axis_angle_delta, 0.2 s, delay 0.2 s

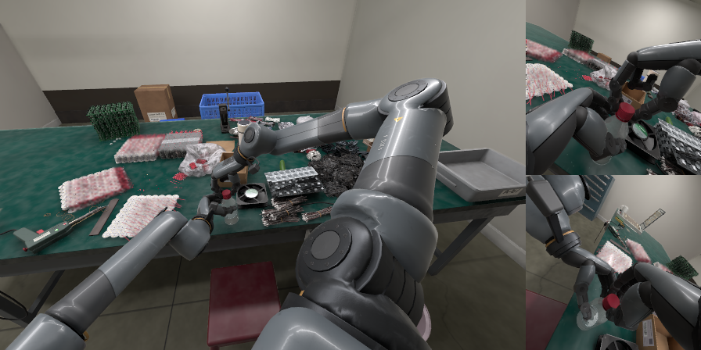R 488 -417 883, 1 0 -100, 86 52 1, 17, tips 12 30 122, 25 65 124, 6 62 124, -14 43 57. L 488 -412 837, -15 -87 -47, -99 17 0, 40, tips 17 -18 123, 26 -73 125, 6 -75 125, -15 -70 120. Camera 100 -71 1339, 46 -65 -60, -82 -58 0

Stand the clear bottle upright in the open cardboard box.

right position: 0.0 0.1 0.1; rotation: 0.01 0.01 -1.00 4.8; gripper: 0.2; thumb: 1.4 3.5 -1.6; index: -0.2 -1.8 -0.7; middle: 0.0 -1.5 -0.8; ring: 0.0 0.0 0.0
left position: 0.0 -0.1 -0.1; rotation: 0.14 0.03 0.99 0.5; gripper: 2.5; thumb: 0.4 -3.3 -1.0; index: -0.1 1.9 -0.5; middle: 0.0 1.4 -0.4; ring: -0.1 0.5 -0.1
